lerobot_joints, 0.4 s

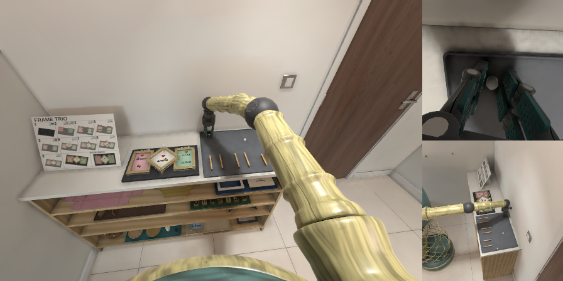R joints 95 7 39 39 -44 -65 36, 1023 -130 24, 1 1 -100, -28 -96 -1, 25. Torso joints 715. Base. Head -9 40. Camera 134 -13 722, 75 -11 -65, -15 -99 0
{"j1.pos": 95.0, "j2.pos": 6.5, "j3.pos": 39.3, "j4.pos": 38.6, "j5.pos": -44.0, "j6.pos": -65.2, "j7.pos": 35.7, "grip.pos": 23, "t1.pos": 714.7, "forward.pos": 0.0, "left.pos": 0.0, "turn_left.pos": 0.0, "pan.pos": -8.5, "tilt.pos": 40.4}

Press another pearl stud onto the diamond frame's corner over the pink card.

{"j1.pos": 95.0, "j2.pos": 6.6, "j3.pos": 39.3, "j4.pos": 38.6, "j5.pos": -43.9, "j6.pos": -65.3, "j7.pos": 35.6, "grip.pos": 2, "t1.pos": 714.7, "forward.pos": 0.0, "left.pos": 0.0, "turn_left.pos": 0.0, "pan.pos": -8.4, "tilt.pos": 40.4}
